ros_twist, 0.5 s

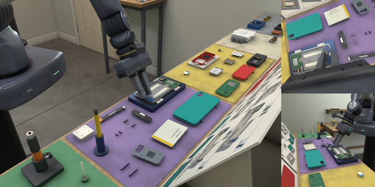R 482 123 40, 46 -15 -88, -32 -95 0, 17. Base. Camera 713 -456 449, -33 77 -55, 92 38 -1

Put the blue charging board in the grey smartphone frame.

twist: {linear: {x: -0.002, y: 0.001, z: 0.000}, angular: {x: 0.00, y: 0.00, z: -0.02}}
gripper: {position: 0.032}
cmd_vel: {linear: {x: 0.000, y: 0.000}, angular: {z: 0.000}}
